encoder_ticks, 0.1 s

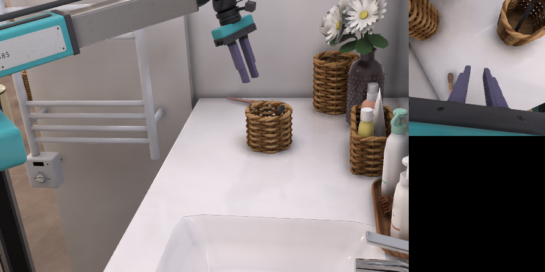R joints -91 95 330 -14 -85 84, 100 892 139, 24 17 -96, 15 -98 -13, 28. Torso joints 700. Camera 1232 9 613, -77 48 -42, 56 83 -8
1013,3124,330,1886,1080,2998,28,700

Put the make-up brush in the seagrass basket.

1010,3118,337,1982,1121,2957,28,700
